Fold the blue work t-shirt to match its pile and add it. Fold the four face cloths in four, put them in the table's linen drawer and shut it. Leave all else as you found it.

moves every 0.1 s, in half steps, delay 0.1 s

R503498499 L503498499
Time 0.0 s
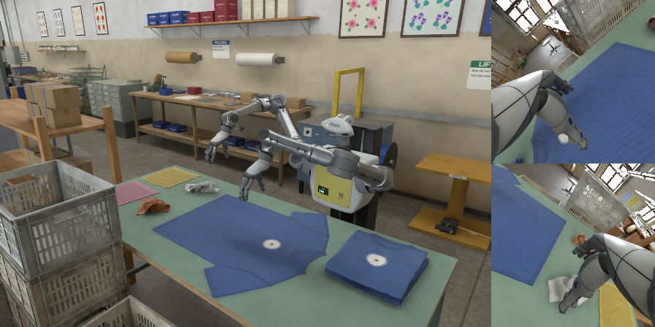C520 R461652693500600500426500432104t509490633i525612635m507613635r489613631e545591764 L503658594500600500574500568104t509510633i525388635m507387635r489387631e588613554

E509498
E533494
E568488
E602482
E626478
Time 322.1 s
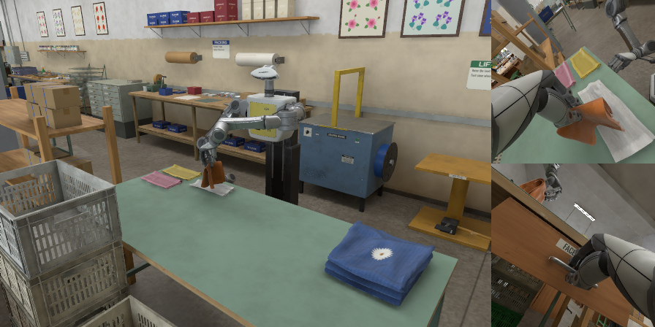C520 R433730772440542432472409468001t517540634i525559636m506556636r489558632e424680866 L447661695500600501576500436004t516466635i527447635m505444637r489448631e551597680

Rr500499500 Lt505463484
Rt500501499m500499499r500498499 Lt505463484
Rt501513495i498493497m500496498r500497499 Lt505463484
Rt503524489i497487493m500493496r500495498 Lt505463484
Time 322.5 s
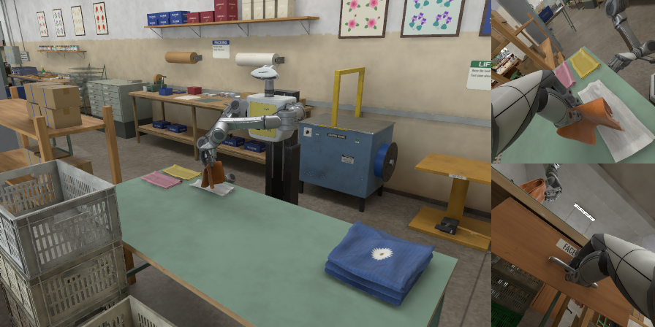C520 R432730772441542432472409468000t517542635i525556636m506554635r489556632e424680866 L447661695500600501576500436004t516466635i527447635m505444637r489448631e551597680

Rt503529486i496484492m499492496r500495498 Lt505463484
Rt503528487r500495498 Lt505463484
Rt503526487 Lt505463484
Rt502526488 Lt505463484
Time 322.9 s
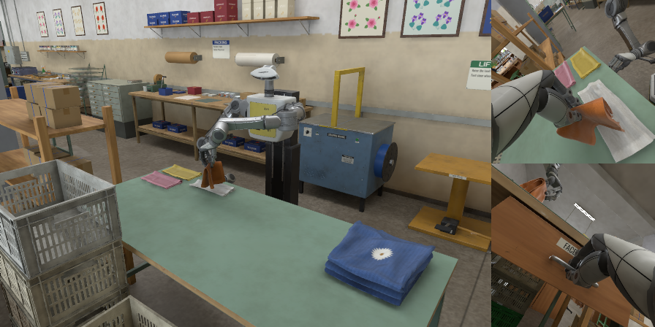C520 R432730771441542432472409468000t518545633i524554635m505550633r489554631e424681865 L447661695500600501576500436004t516466635i527447635m505444637r489448631e551597680

Rt502526488 Lt505463484
Rt502526488r500495498 Lt505463484
Rt502526488 Lt505463484
Rt502526488 Lt505463484
Rt502526488m501495497 Lt505463484
R507494505t502526488 Lt505463484
R509494508t502526488 Lt505463484
R513494512t502526488 Lt505463484
R519494518t502526488i497484493r501494497 Lt505463484
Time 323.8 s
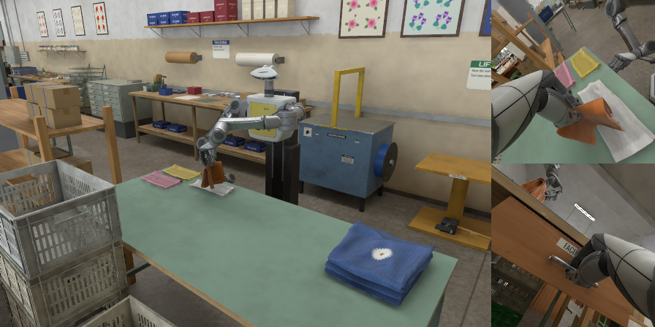C520 R432730771441542432472409468000t518545633i524554635m507551633r488554632e424681866 L447661695500600501576500436004t516466635i527447635m505444637r489448631e551597680

R525494526t502526488 Lt505463484
R530494532t501526488 Lt505463484
R534494536t502526488 Lt505463484
R536494538t502527488i502483492m499494497 Lt505463484
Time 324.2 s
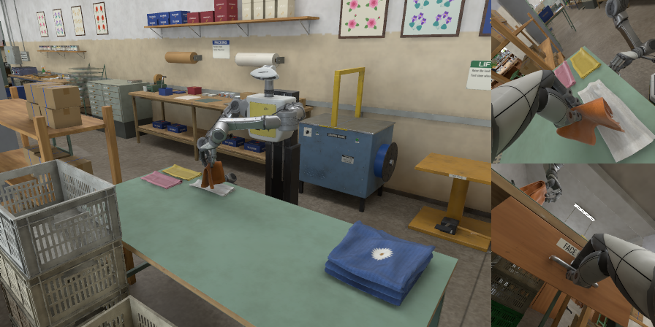C520 R434730774441542432472409468000t518545633i519555635m507551633r489554632e425681867 L447661694500600501576500436004t516466635i527447635m505444637r489448631e551597680

R536494538t501527488e509504513 Lt505463484
R534496536t501527488 Lt505463484
R536494538t501527488 Lt505463484
R536494538t502527488 Lt505463484
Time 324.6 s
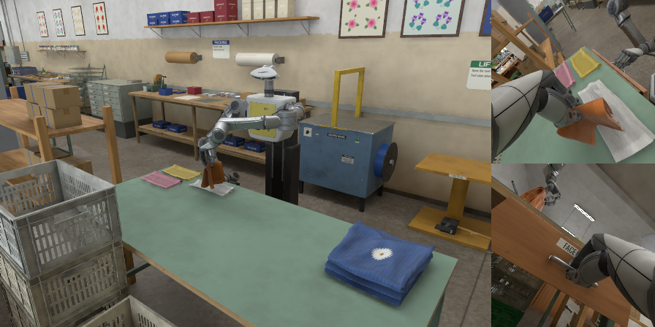C520 R440730780441542432472409468000t518545634i522555635m507551634r489554632e427682870 L447661695500600501576500436004t516466635i527447635m505444637r489448631e551597680

R536494538t502526488i498482492e522510531 Lt505463484
R537494537t502527488e527510537 Lt505463484
R537494537t502527487 Lt505463484
R536494538t502527488i494481491m499493497 Lt505463484
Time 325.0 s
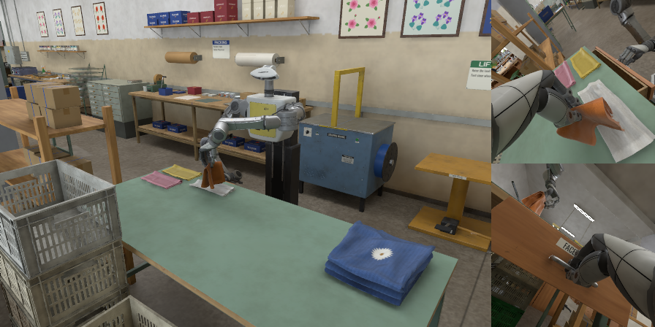C520 R445730786440542432472409468000t518545634i526554635m507551634r489554632e430683876 L447661695500600501576500436004t516466635i527447635m505444637r489448631e551597680

R537494537t502527488 Lt505463484
R537494537t503527487i494481490e526508533 Lt505463484
R534494536t503528487i495480490m499493496e530508540 Lt505463484
R536494538t503528487 Lt505463484
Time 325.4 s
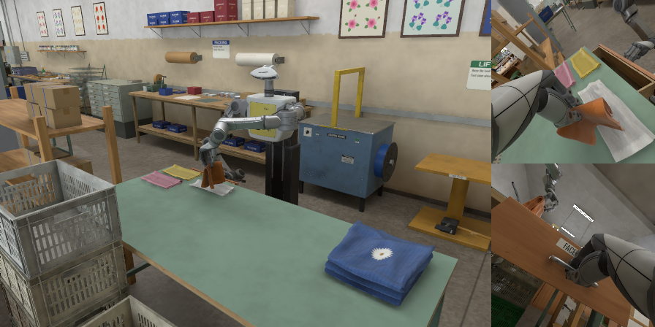C520 R450730791440542432472409468000t518544634i525554635m507550634r489554632e434684881 L447661694500600501576500436004t516466635i527447635m505444637r489448631e551597680

R536494538t503528487 Lt505463484
R536494538t504528487 Lt505463484
R536494538t504528487e528504532 Lt505463484
R534494536500502500500t504528487i495480490e533504538 Lt505463484
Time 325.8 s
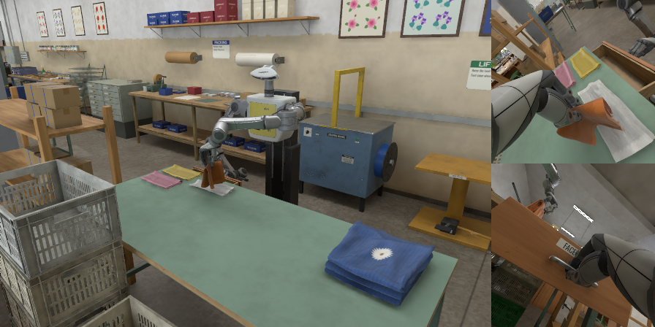C520 R455730797441542432472409468000t518545634i524554635m507550634r489554632e437685886 L447661695500600501576500436004t516466635i527447635m505444637r489448631e551597680

R534494536t504528487i495479490e528502532 Lt505463484
R532494533t504528487e518502521 Lt505463484
R528494529 Lt505463484
R523494523t505528487i494478489 Lt505463484
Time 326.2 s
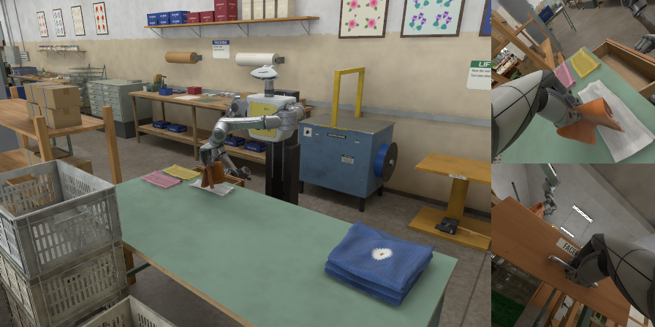C520 R459730802440543432472410468000t518544634i525554636m507550634r489554632e442685891 L447661695500600501576500436004t516466635i527447635m505444637r489448631e551597680

R519494518 Lt505463484
R516494515 Lt505463484
Lt505463484
Lt505463484
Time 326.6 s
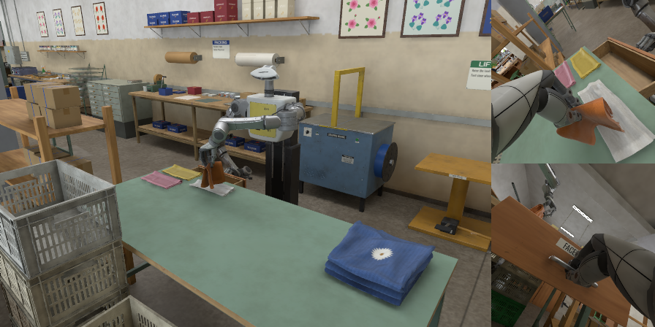C520 R461730805440543432472410468000t518544634i525554636m507550634r489554632e443685893 L447661695500600501576500436004t516466635i527447635m505444637r489448631e551597680

Lt505463484
Lt505463484
Rt506528487i495477488 Lt505463484
Lt505463484
